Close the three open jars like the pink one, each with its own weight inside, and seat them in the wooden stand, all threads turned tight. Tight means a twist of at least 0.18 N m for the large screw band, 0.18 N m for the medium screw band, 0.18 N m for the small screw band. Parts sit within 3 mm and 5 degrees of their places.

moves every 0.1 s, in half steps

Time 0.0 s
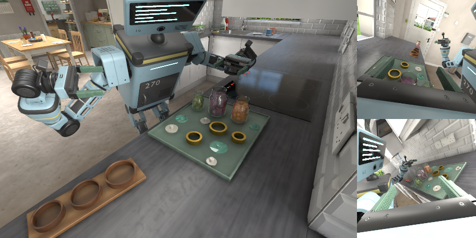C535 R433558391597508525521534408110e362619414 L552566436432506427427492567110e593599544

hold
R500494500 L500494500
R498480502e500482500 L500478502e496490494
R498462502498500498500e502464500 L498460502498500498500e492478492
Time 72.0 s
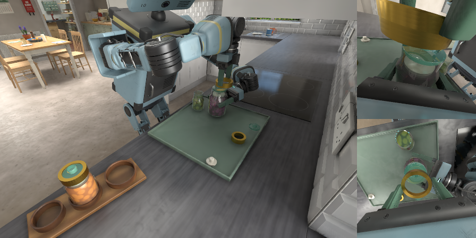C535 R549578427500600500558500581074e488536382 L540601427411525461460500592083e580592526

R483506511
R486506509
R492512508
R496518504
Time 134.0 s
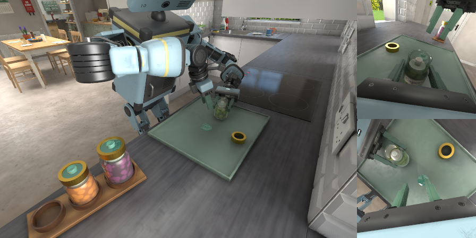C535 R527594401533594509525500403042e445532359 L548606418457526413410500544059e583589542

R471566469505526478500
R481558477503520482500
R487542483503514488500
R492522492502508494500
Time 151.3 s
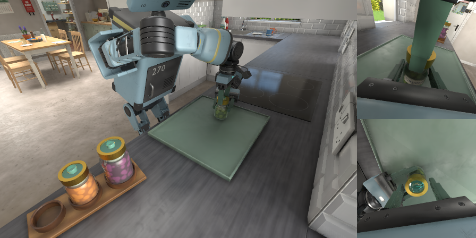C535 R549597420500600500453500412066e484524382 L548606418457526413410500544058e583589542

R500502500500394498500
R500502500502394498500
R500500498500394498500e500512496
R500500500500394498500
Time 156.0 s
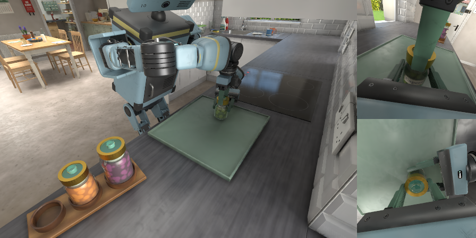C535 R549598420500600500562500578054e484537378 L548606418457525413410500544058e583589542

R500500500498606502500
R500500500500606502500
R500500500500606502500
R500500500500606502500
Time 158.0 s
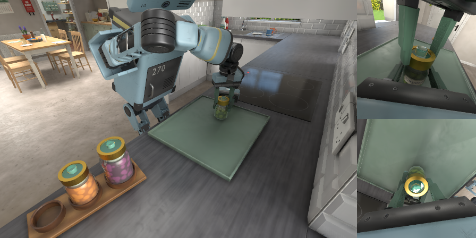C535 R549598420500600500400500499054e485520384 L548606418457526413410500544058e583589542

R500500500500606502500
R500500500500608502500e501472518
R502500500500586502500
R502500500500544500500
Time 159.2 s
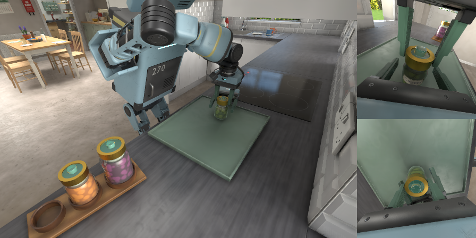C535 R549598420500600500422500563054e485515387 L547606418456526414411500545089e582589542

hold
L506498508
L513492525
L524486545
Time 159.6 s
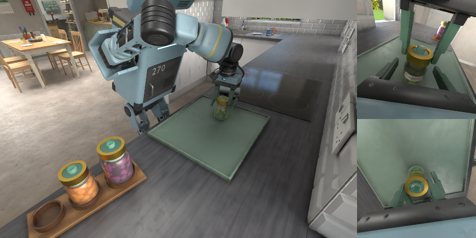C535 R549598420500600500422500562054e485515387 L550605422457526414411500545089e583588545

L531480561
R494490500500496500500 L535470568504500498500
R482470501500492500500 L533454566510500494500
R458454504500484500500 L529440561514500493500
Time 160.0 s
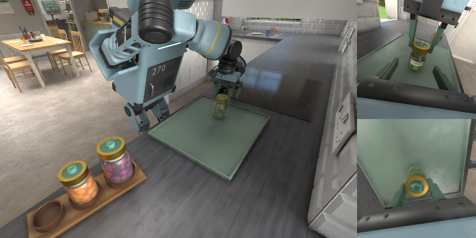C535 R546595420500600500419500559054e483513387 L557596436458531415410500545089e583581559

R426450507500474500500 L525436557518500491500
R406452504500466500500 L524436553520500491500
R400456499500462500500 L524438547518500491500
R400466489500464500500 L522448539514500493500
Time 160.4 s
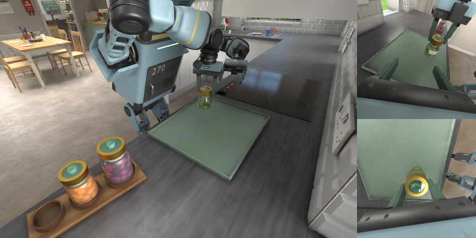C535 R526585421500600500407500536054e469506380 L562582448461545420410500544089e585567568

R401476475500470500500 L517462531512500495500
R402488461500474500500 L509476518508500496500
R404498450500478500500e396510459 L504490506
R409506438500482502500e390520461
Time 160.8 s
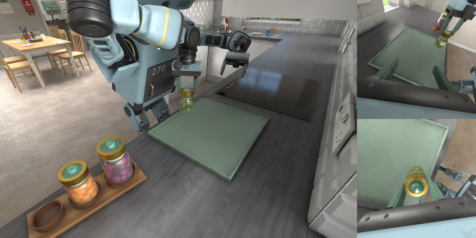C535 R508583413501600500402501520054e447506370 L564578451462550422410500544089e585563570

R415506430500482502500e388548457
R419506424500482500500e384568461
R422506420500482500500e379566474
R422508420500482500500e380574487
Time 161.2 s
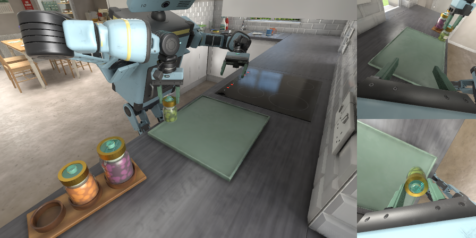C535 R487585395500600500400500505054e421518363 L564578451461550422410500544089e585563570

R421506422498482500500e382582497
R419508426498484500500e385578511
R415508430500484500500e389574525
R411510434500484500500
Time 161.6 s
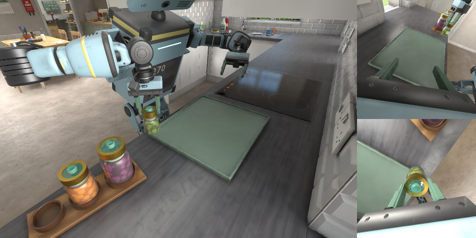C535 R469587380501600500400501492054e396535365 L564578451461550422410500544089e585563570

R407512440500484500500
R404512446500484502500
R402512449500484502500
R400514451498482500500
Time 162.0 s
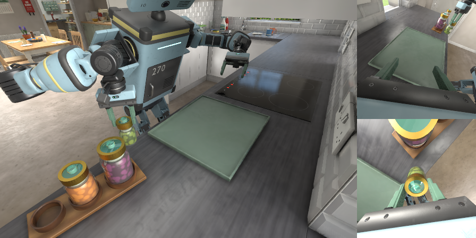C535 R448590368500600500402500480054e376553376 L564578451461550422410500544089e585563570

R398516455498482500500e430550575
R400514453500482502500e437520571
R402510445500482502500e447496566 Le502496500
R409504438500482500500e459480554
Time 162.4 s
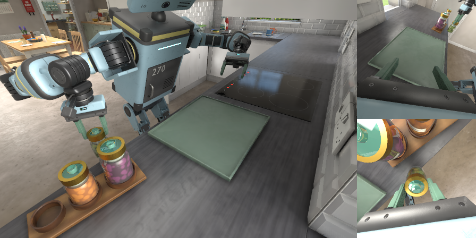C535 R426593358500600500406500466054e362559392 L564578451461550422410500544089e585563570

R415494428500482500500e472468537
R424486418498484500500e485454517
R434478413498486500500e500462496
R444468407498486500500e513476477
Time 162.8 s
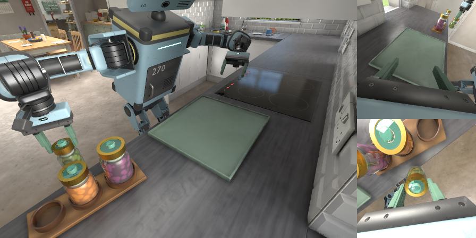C535 R410590340501600500411501455054e358551397 L564578451462550422410500544089e585562570

R454472404500486502500e526488461
R465468398498486500500e536490450
R475466397498486500500e547490440
R495472400498486500500
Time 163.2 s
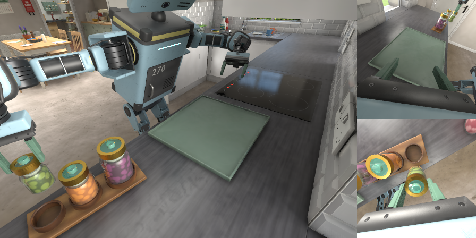C535 R402583319500600500416501446054e366549386 L564578451462550422410500544089e585562570

R524488407500486500500
R543502426500488502500 L500502500
R548508452498492502500
R535506476498496500500
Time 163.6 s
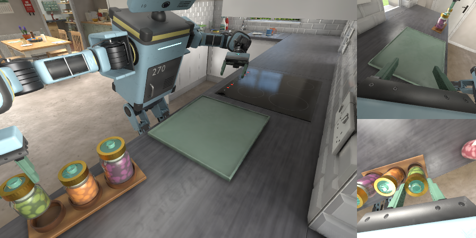C535 R411584305500600500420500440054e379547374 L564578451462550422410500544089e585562570

R516502491
hold
hold
hold
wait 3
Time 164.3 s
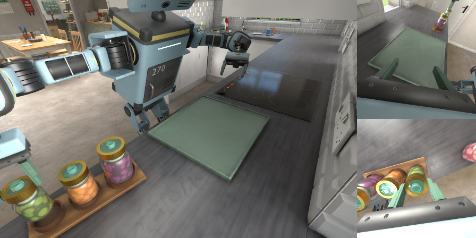C535 R412584304500600500420500440054e380547373 L564578451461550422410500544089e585562570

R502496500
hold
hold
hold
R498508506
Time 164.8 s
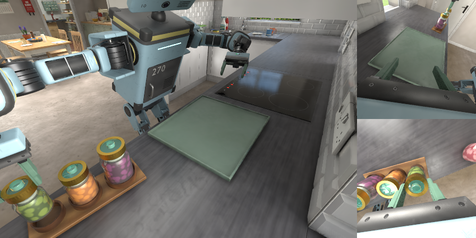C535 R412584304500600500420500440054e380547372 L564578451461550422410500544089e585562570

R496518510
R493522512
R494522510
R496524506
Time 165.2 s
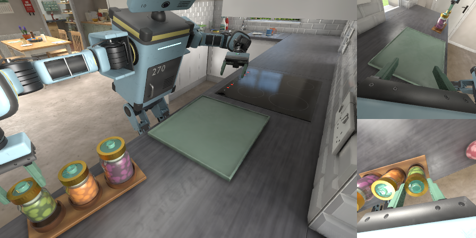C535 R411589306500600500420500439054e377547375 L564578451461550422410500544089e585562570

R500528502
R500530500
R500526500
R500524502
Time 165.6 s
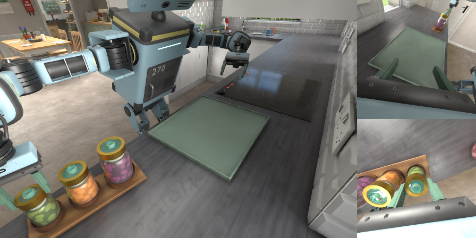C535 R410596306500600500420500439054e377547375 L564578451461550422410500544089e585562570

R500522502
hold
R500510500
hold
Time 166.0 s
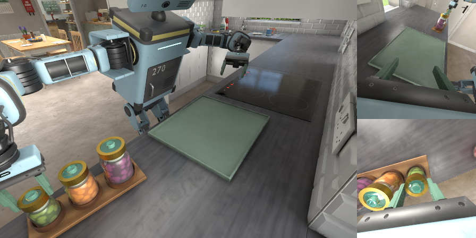C535 R411598306500600499421499439054e376547376 L564578452461550422410500544089e585562570

hold
R498510502502500498517
hold
hold
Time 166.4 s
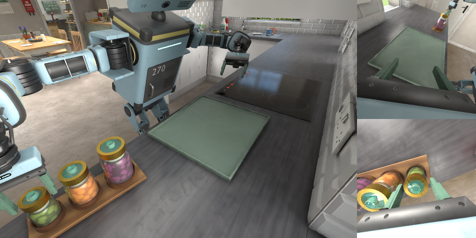C535 R411599306500600500421500439071e376548376 L564578451461550422410500544089e585562570

R500500500
R500496500
R500478500
R498454502498500502500
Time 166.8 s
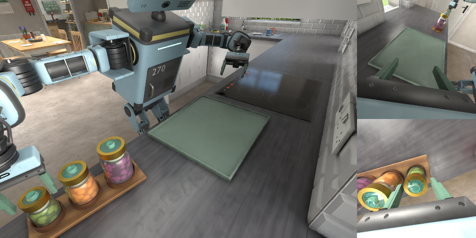C535 R410597306500600500421500439071e376547376 L564578451461550422410500544089e585562570

R486434507488500501500
R471426517478500503500e458502536
R452438532470500505500e439510559
R438458541466500504500
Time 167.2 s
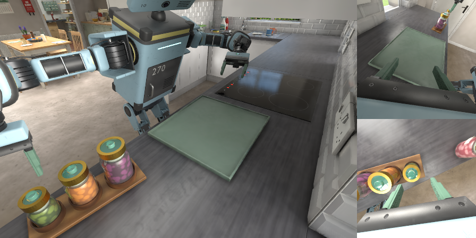C535 R405583310498599485421489440071e368548383 L564578451461550422410500544089e585562570

R426480549466500504500
R426492551468500505500
R440496541476500505500e452518588
R459498528484500503500e471518561
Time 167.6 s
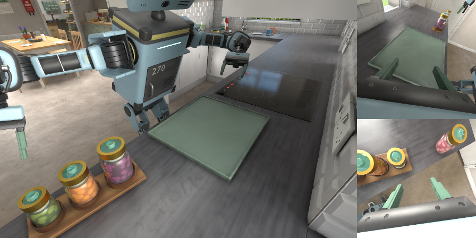C535 R389580321495592462422472444071e354551404 L564578451461550422410500544089e585562570

R479500513492500502500
hold
R500502500
hold
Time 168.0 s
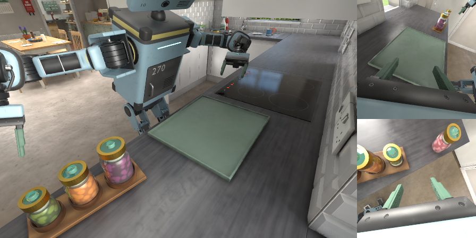C535 R387580322494591458422470445071e352552408 L564578451461550422410500544089e585562570

hold
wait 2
R498502500
hold
hold
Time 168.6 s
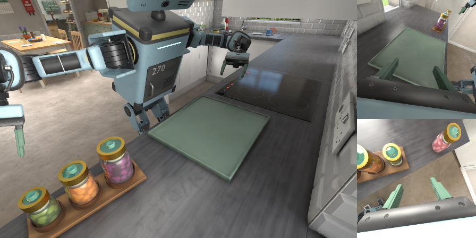C535 R387580322494591459422470445071e352552409 L564578451461550422410500544089e585562570

hold
hold
hold
hold
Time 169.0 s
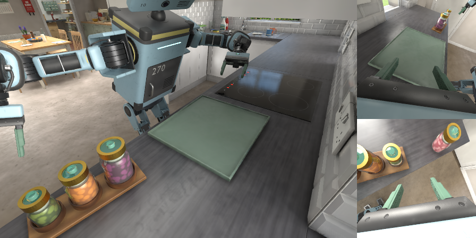C535 R387580322494591459422470445071e352552409 L564578451461550422410500544089e585562570

hold
hold
hold
hold
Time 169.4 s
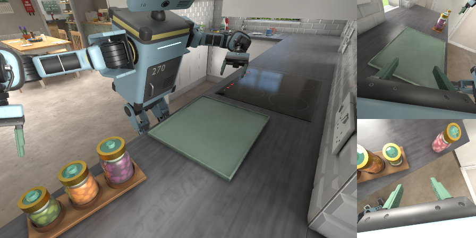C535 R387580322494591459422470445071e352552409 L564578451462550422410500544089e585562570

done
